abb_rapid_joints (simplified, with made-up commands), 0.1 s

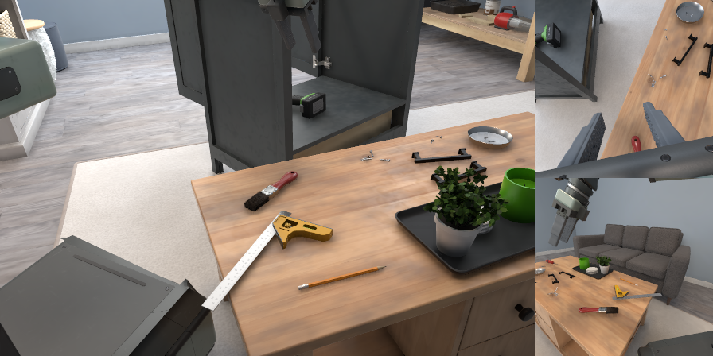R joints 36 33 14 -65 -30, 600 -337 752, 48 -9 -87, -17 -99 1, 56. Torso joints 457. Camera -276 -731 994, 74 42 -52, 47 -88 -5
MoveAbsJ [36.1,32.7,13.5,-65.1,-29.6], v10, fine, tool0;
g_MoveTo 55.9;
Set_torso [456.6];

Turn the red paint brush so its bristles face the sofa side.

MoveAbsJ [36.2,32.3,13.7,-65.0,-29.7], v20, fine, tool0;
Set_torso [453.8];
